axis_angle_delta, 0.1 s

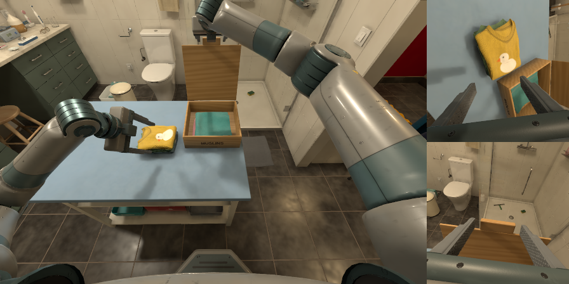R 930 8 383, 85 0 -53, 1 -100 0, 98. L 544 245 170, 50 -24 -83, 84 -8 53, 96. Base. Head 0 50. Camera 134 2 638, 64 0 -77, 0 -100 0

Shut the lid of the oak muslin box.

right position: 2.1 -0.1 -1.3
left position: 0.0 0.0 0.0
base: 0.0 0.0 0.0
